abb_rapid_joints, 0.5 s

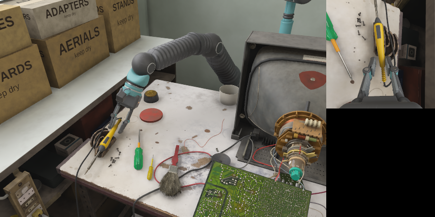R joints -28 34 55 -5 56 152, 757 357 36, 54 21 -82, 74 -57 34, 25. Torso joints 155. Camera 816 1110 591, -24 -80 -55, -95 32 -4
MoveAbsJ [-28.3,34.0,54.8,-4.9,56.1,152.0], vmax, fine, tool0;
g_MoveTo 24.7;
Set_torso [155.0];

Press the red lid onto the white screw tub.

MoveAbsJ [-28.3,34.0,53.6,-4.8,57.3,152.0], vmax, fine, tool0;
g_MoveTo 24.5;
